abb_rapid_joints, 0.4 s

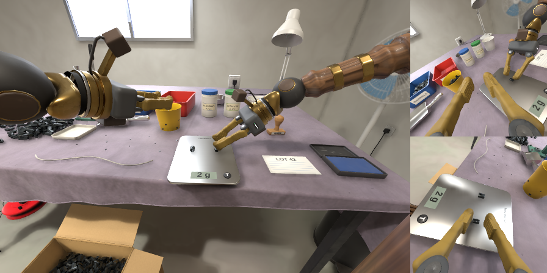R joints 29 86 121 114 -62 -22 123, 416 -322 831, 48 60 -64, 78 -62 0, 23. L joints 63 14 100 97 -138 -23 14, 475 -189 955, 32 -91 -27, -95 -29 -13, 21. Torso joints 373. Camera 159 -58 1044, 68 -56 -48, -63 -77 1
T_ROB_R: MoveAbsJ [29.2,85.7,120.9,113.9,-61.7,-22.0,123.0], vmax, fine, tool0;
T_ROB_R: g_MoveTo 23.3;
T_ROB_L: MoveAbsJ [63.3,13.9,100.0,96.5,-137.9,-22.6,14.3], vmax, fine, tool0;
T_ROB_L: g_MoveTo 21.0;
Set_torso [373.4];

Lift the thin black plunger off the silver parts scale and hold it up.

T_ROB_R: MoveAbsJ [29.3,85.3,120.3,114.0,-63.6,-21.3,124.9], vmax, fine, tool0;
